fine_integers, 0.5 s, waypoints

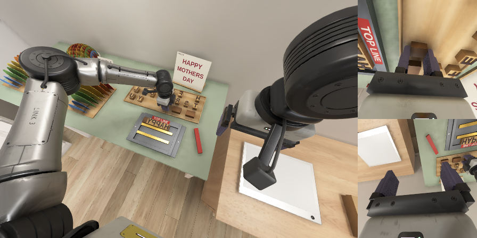R 360 -79 319, 0 0 -100, 0 100 0, 94. L 543 215 29, 0 0 -100, 100 2 0, 31. Camera 220 23 567, 44 17 -88, 36 -93 0
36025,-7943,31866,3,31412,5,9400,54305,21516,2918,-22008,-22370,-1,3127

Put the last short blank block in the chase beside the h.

36030,-7935,31830,4,31414,3,9400,53188,20719,6287,-22017,-22380,-3,2526
